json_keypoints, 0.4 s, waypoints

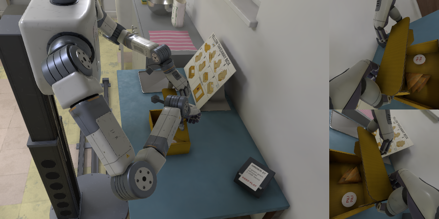R 467 -63 973, 12 0 -99, 62 78 7, 37, tips 14 20 125, 21 73 126, 4 72 125, -12 73 122, -28 74 109. L 465 109 969, 10 1 -99, -66 75 -6, 39, tips 12 -18 124, 21 -72 125, 4 -72 125, -12 -72 122, -28 -74 109. Base. Camera 196 -828 1761, 17 73 -67, 99 -15 8
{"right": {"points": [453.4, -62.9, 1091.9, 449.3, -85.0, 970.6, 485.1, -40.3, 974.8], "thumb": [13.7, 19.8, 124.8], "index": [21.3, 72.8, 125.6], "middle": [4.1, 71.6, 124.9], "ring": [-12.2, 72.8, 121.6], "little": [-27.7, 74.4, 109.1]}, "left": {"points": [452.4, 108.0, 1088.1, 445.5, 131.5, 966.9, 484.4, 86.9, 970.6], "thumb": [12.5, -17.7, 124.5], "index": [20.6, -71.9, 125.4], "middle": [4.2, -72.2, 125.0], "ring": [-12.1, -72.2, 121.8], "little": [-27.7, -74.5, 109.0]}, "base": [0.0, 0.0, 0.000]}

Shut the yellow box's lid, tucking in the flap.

{"right": {"points": [386.5, -64.4, 1050.2, 419.5, -79.6, 933.9, 443.9, -47.0, 944.2], "thumb": [15.8, 23.4, 123.8], "index": [21.1, 70.9, 125.4], "middle": [3.3, 72.0, 125.4], "little": [-27.7, 74.8, 109.2]}, "left": {"points": [382.8, 106.2, 1047.7, 414.6, 123.9, 931.4, 440.5, 92.1, 941.3], "thumb": [17.7, -25.8, 124.6], "index": [20.6, -72.0, 125.4], "middle": [3.8, -72.4, 125.4], "little": [-27.6, -74.3, 108.8]}, "base": [0.0, -0.2, 0.000]}
